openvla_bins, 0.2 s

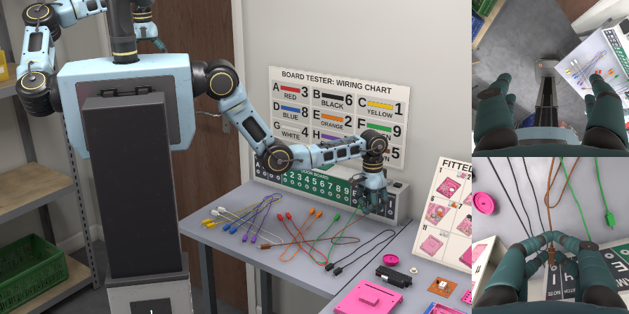R 422 162 1665, 7 93 36, -50 -28 82, 0, tips 19 -1 129, 19 8 131, -19 12 131, -19 -9 131. L -283 -303 1727, 5 91 40, 99 -9 8, 112, tips 19 66 131, 19 -66 131, -19 -66 131, -19 66 131. Base. Camera 936, -5 -91 -40

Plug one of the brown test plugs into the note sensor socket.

142 131 131 126 97 115 0 128 128 128 128 128 128 128 128 128 128 128 128 128 128 128 128 128 128 255 128 128 128 128 128 128 128 128 128 128 128 128 128 128 128
